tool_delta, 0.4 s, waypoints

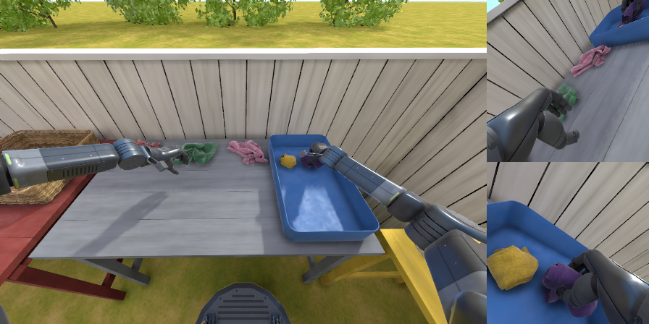R 333 553 572, 5 95 30, 17 -30 94, 20, tips 15 28 125, 21 63 125, 4 63 125, -12 58 122, -28 59 109. L -261 496 464, 8 99 15, -46 17 -87, 40, tips 15 -19 125, 21 -74 126, 4 -75 126, -12 -75 122, -28 -77 109. Base. Head 0 43. Camera 1387, 0 71 70, 100 0 0

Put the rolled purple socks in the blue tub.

R501516514524500499498t500501500i500500500m500500499r500500499l500500500 L500500500500500500501t500500500i500500500m500500500r500500500l500500500 B500500500
